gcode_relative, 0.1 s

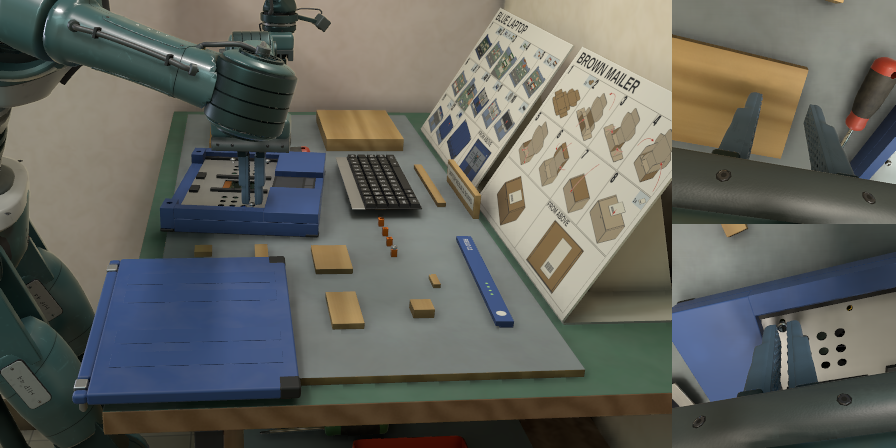R 353 -102 61, 1 -1 -100, -96 27 -1, 8. L 472 305 113, 0 0 -100, -14 -99 0, 39. Base. Camera 151 -1304 506, 25 90 -37, 97 -25 3

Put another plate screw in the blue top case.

T1 G91 G1 X0.7 Y-0.1 Z-1.4 A0.0 B0.0 C0.0 S0.0
